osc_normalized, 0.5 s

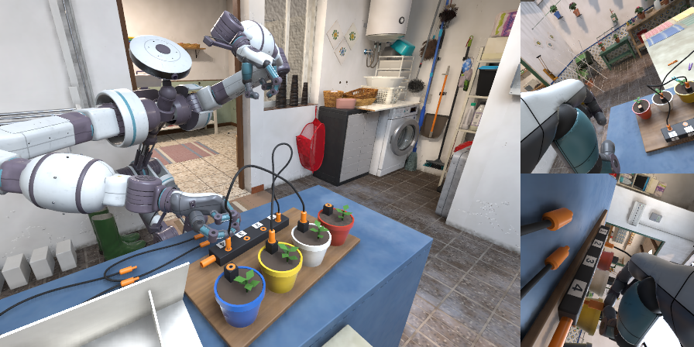R 832 -371 87, 93 -24 -26, 28 95 11, 0, tips 24 47 134, 28 64 135, 9 56 78. L 718 -58 360, 18 0 -98, -98 0 -18, 16, tips 24 -32 133, 26 -84 136, 9 -54 93. Base. Camera 1166 -745 455, -51 76 -39, 83 56 0

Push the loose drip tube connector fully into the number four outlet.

[-0.002, -0.003, -0.038, 0.000, 0.000, 0.000, 0.99, -0.003, -0.006, 0.006, 0.000, 0.002, 0.007, 0.000, 0.000, 0.000, 0.000, 0.000, 0.000, 0.000, 0.000, 0.000, 0.72, 0.000, 0.000, 0.000, 0.000, 0.000, 0.000, 0.000, 0.000, 0.000, 0.000, 0.000, 0.000]
